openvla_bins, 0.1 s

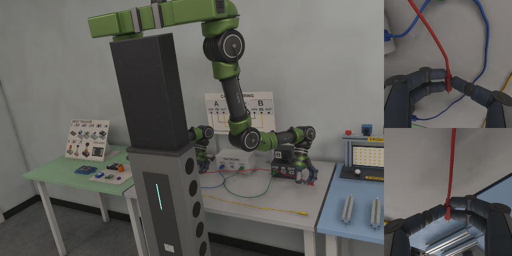R 544 259 1508, 37 91 19, 79 -42 44, 5, tips 0 -11 128, 12 11 130, -12 10 130. L 59 248 1791, 12 86 50, -51 49 -71, 5, tips 0 12 128, 12 -11 130, -12 -10 131. Base. Camera 1576, -15 -94 -29

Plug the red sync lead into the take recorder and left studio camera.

120 123 127 126 115 122 0 128 128 128 128 128 128 128 128 128 127 123 127 134 139 129 0 128 128 128 128 128 128 128 128 128 128 128 128
